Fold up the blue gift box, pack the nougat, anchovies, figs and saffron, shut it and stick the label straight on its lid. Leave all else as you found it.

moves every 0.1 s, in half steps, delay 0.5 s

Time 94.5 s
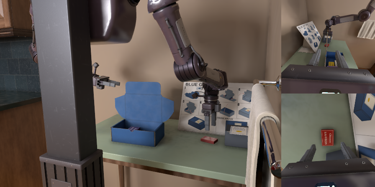C510 R579592526500600500560500580075e538511454 L461540571592518464464500407044e373492533

R499550499501510499500
R499550499501508499497
R500548497
R500540497
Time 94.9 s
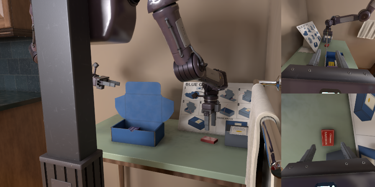C510 R579592526500600500560500580075e538511454 L460540571592518464464500407044e373492533

R499522499500500500497
R499506499
R499498499501500499497
hold
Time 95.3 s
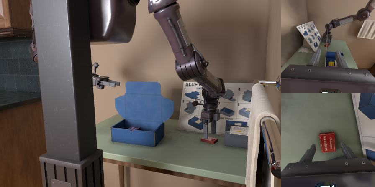C510 R578604526500600500566500575075e539510456 L460540571592518464464500407044e373492533

R500498497500500500497
hold
R499498499500500500497
hold
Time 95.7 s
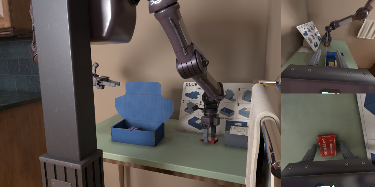C510 R578608526500600500566500575066e540509459 L460540571592518464464500407044e373492533

R497498497500500500497
hold
R500498497500500500497
hold
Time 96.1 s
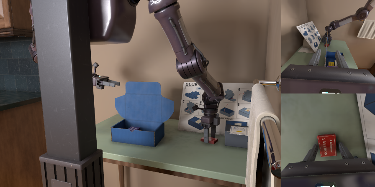C510 R578608526500600500566500575060e540509459 L460540571592518464464500407044e373492533

R500498497500500500497
R499498499
R499498499500500500497
hold
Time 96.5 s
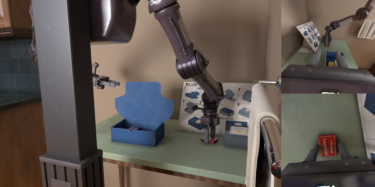C510 R578608526500600500566500575054e540509459 L460540571592518464464500407044e373492533

R500498497501500501497
hold
hold
hold
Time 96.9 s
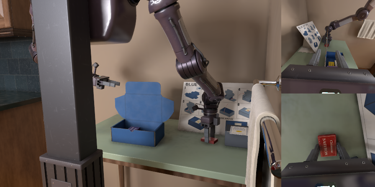C510 R578608526500600500566500575050e540509459 L460540571592518464464500407044e373492533

hold
R499472499
R496444499
R481424493500504500500
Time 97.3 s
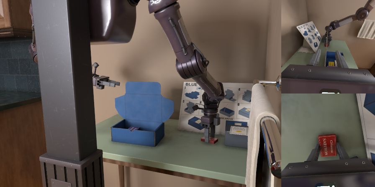C510 R578608526500600500566500575049e540509459 L460540571592518464464500407044e373492533

R460416484500512500500
R430430472500534500500
R400452462500554500500
R386468457499562501500
R383474460499564501500
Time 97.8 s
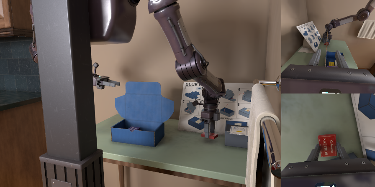C510 R578600526500600501566500575049e539510456 L461540571592518464464500407044e373492533

R381480474499564501500
R378486491500564500500
R379492513500562500500
R383496532499562501500
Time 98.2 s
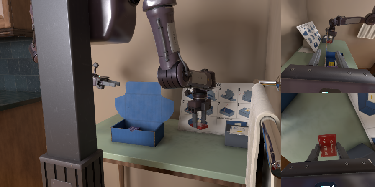C510 R561587520500600501585499553049e523517446 L460540571592517464464500407044e373492533

R386498546500560503500
R391500553501554501500
R396500564500532500500
R408506570
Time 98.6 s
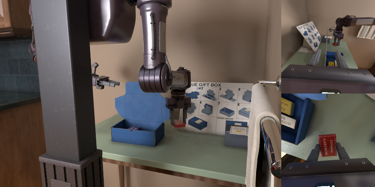C510 R534583516501600501600499506049e507518432 L460540571592517464464500407044e373492533

R433534558501500501500
R460562536
R482568516
R496562501
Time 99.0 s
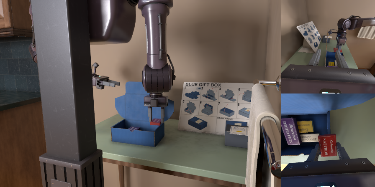C510 R512583525500600500595500468049e509518435 L460540571592517464464500407044e373492533

R501550496
R501536496501500501510
R500520497
hold
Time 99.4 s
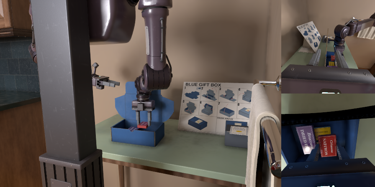C510 R496592538501600500593499464049e509518449 L460541571592517464464500407044e373493533

hold
hold
hold
hold
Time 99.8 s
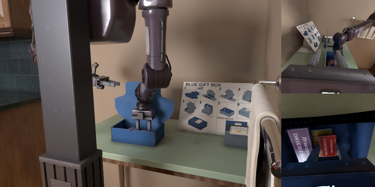C510 R496603538500600500593500464049e509518453 L460540571592518464464500407044e373493533

hold
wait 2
R503498497
hold
hold
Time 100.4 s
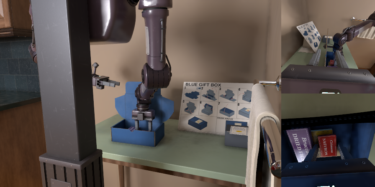C510 R496603538500600500593500464059e508518453 L460540571592517464464500407044e373492533

hold
R501470499 L534498491e511504508
R501440499 L565496485497502500500e519504510
R506418494 L566496478e519504507
R514410491503498500500 L552496478e513508498
R542428479514482497500 L538498481
R570454468527466492500 L527498487500500500460
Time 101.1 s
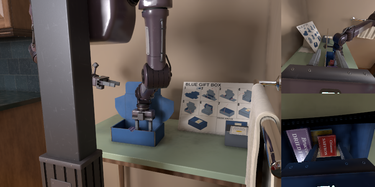C510 R496603538500600500593500464059e509518453 L460540571592517464464500407044e373493533

R587472462534458491500 L515498490503500500460
R588478463535456492500 L507498493503500500460
R576484470528454502500
R562488476521452512500e432500493 L499498499500500500463
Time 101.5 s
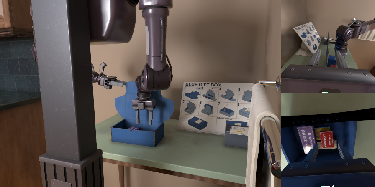C510 R498586537500600501593501464059e509518447 L473540568591517463463499407044e376494534

R552492478517452514500e437508539
R552494478517450514500e463510570
R551494479516450515500e522510572
R548490488520452517500e604502539
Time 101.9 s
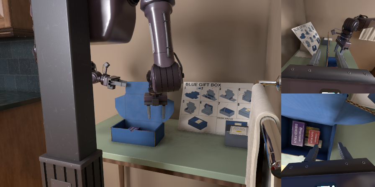C510 R512579531502598522599500489059e515517427 L477540566591517463463500407044e377495533

R549490495522452518500e661486503
R548490502524450521500e675464503 L498500490513500496500
R545490511529448522500e665446525 L493502482531500488500
R538490515527454521500e635440547 L490504476539500485500
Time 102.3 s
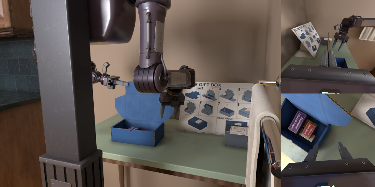C510 R528576526481591536595508531059e503518432 L477540566591517463463499407002e377495533

R531492514523462517500e603442558 L488506478541500484500
R523494514520468514500e580442569 L490506479541500484500
R521496512517474511500e565442577 L490508482538500484500
R519496512511484508500e541452570 L493506487529500487500
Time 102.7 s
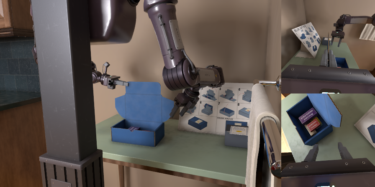C510 R537575525454580539575511565059e531515436 L477540566592517464463503407002e376495532

R514498514504492504500e518468556 L494506492521498493500
R506498514501496501500e509478548 L496506493518498493500
R500498514503496503500e505478549 L496506493518500493500
R502498513503494503500e502474558 L496506493517500494500
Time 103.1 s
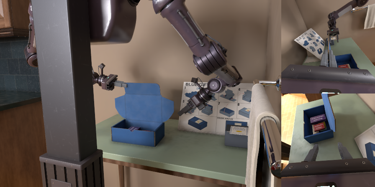C510 R544573529432565535550506587059e555502447 L475541561594516469465534413002e369496526

R507498515503496500500e500472561 L496506493517500494500
R500500517501496501500e494470561 L496506493518498493500
R499500513503496503500e491468561 L496506493518498493500
R514496514503496500500e488468558 L496506493518500493500
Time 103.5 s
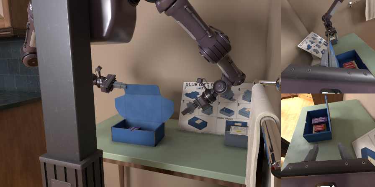C510 R547573532427560532542503591059e561494459 L474542559595515472468551420002e366496523

R520494525e483472555 L494508489524500490500
R513496538501500499500e481482546 L493512487532500487500
R506498542e479490533 L493514487537500485500
R502498541 L493514487538500484500
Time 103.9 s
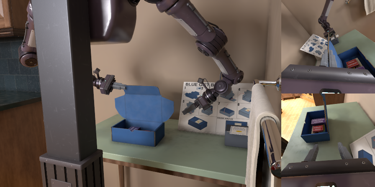C510 R549573536425558531539502592059e561488471 L474543557595514473470561426002e364496522

R481498537 L493520485549500481500
R460498530500500500500 L491528483565500473500
R465498516 L494530486570500470500
L497530489567500473500
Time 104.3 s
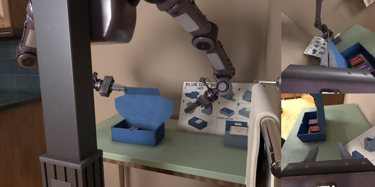C510 R552572543424557531537500593059e558483483 L473544555596511476476576440002e362496520

L498526493559500476500
L499520496549500481500
L500510497529500487500
L500502497511500494500
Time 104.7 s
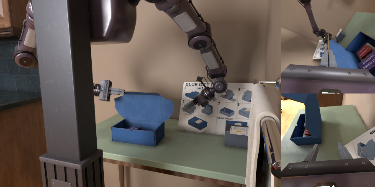C510 R549572552424557530537500593059e554482487 L471549552598505479489596473002e362496518

hold
hold
hold
hold
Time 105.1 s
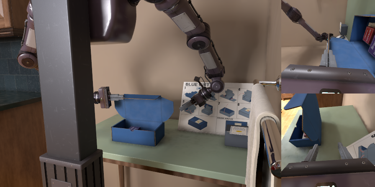C510 R548572553424557530537500593059e553482488 L471555551598498480505599513002e365497521

R494496494 L499496499
L497496500
hold
hold
hold
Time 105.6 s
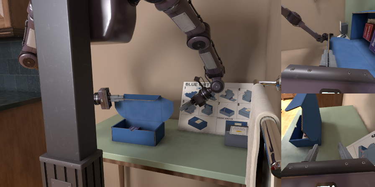C510 R548572553424557530537500593059e553482488 L471556551598496479508597521002e366497521

hold
Re507498496
Re515496490
R493496496e518496484
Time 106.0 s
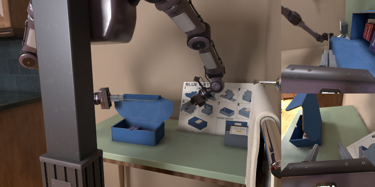C510 R547572552424557530537500593059e554482488 L471556551598496480508597521002e366497521

R474494498508498497500
R456490502515498493500
R452488504511498494500
R456492499
R462498488
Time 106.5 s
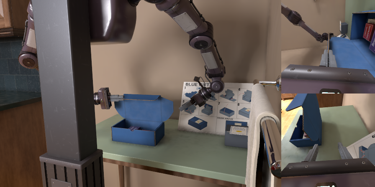C510 R547572552424557530537500593059e556482486 L471556551598496480508597521002e366497521

R470502474
R471502467
R467502465
R460500472
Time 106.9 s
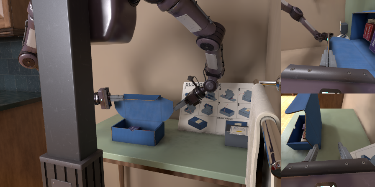C510 R539571553425557533536492593059e562484476 L471556551598496479508597521002e366497521

R456500480
R453500491
R455500501
R456498508
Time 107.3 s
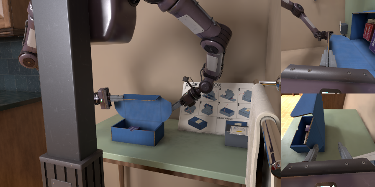C510 R533572548426558533536492593059e564487466 L470556551598496479508597521002e366497522

R461498512 L503496494501500499500
R465498513
R468498516
R469498515
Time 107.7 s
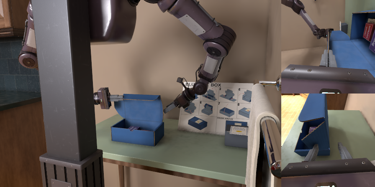C510 R525572545426558533535492593059e565489459 L470556551598496479508597521002e366497522

R472498512
R480498506
hold
hold
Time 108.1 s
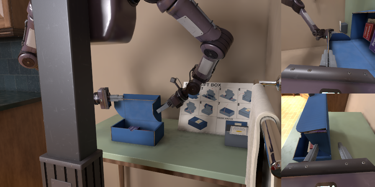C510 R517572547425558533535492593059e563492460 L470556551598496479508597521002e365497521

R500498497500502500460
R500498497500502500460
R500498497501500501460 L503498497
hold
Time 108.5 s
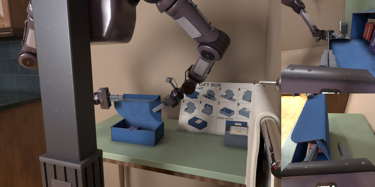C510 R512572550425557533535492593059e561493462 L470556551598496479508597521002e365497521

hold
R500498500501502499460 L500498494
R500498500500500500466
hold
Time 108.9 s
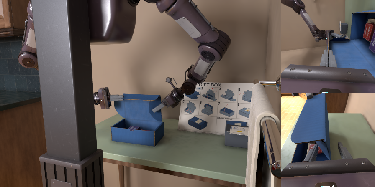C510 R512572550425558533536492593059e561493461 L470556551598496479508597521002e366497521

R500500497500500500500
R499498496
hold
R500498497
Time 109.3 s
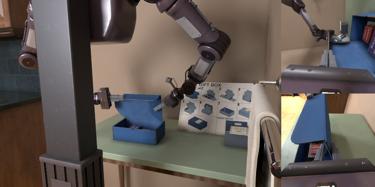C510 R512572550425557534536492593019e561493461 L471556551598496480508597521002e366497521

hold
hold
hold
hold
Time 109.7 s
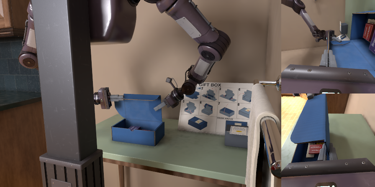C510 R512572550425557533535492593007e561493461 L471556551598496479508597521002e366497522

R501500499
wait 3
R501498499 L500506500524500490500
L501516504546500481500
L504522510560500475500
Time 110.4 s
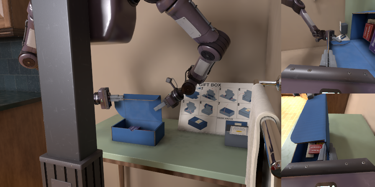C510 R512572550425557533535492593007e561493462 L471556551598496479508597521002e366497522

L506524514569500472500
L507520515569500472500
L507514515560500475500
L507508513548500479500
L503504508537500485500
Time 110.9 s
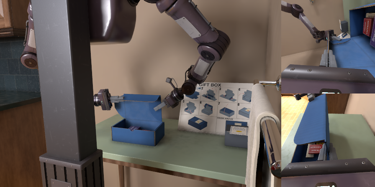C510 R512572550425557533535491593007e561493462 L471558552597493478515592537002e369498523

L501500501521500490500
hold
L500496497503500497500
L499494496499500499540
